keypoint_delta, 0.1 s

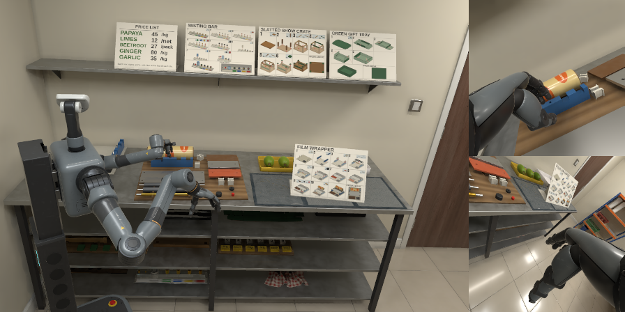R -86 944 1396, 0 100 -1, 85 0 53, 96, tips 17 -13 122, 29 106 123, 6 107 125, -18 107 121. L -335 983 2035, 21 93 31, 11 30 -95, 31, tips 17 -23 123, 26 -71 124, 6 -71 124, -13 -41 66. Base. Camera 1131, 2 43 90, 100 -6 0

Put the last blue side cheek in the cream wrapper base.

R500500499500500500500500500t500500500r500500500 L500500499501500496500498505t500500500i500500500m500500500r500500500 B500500537
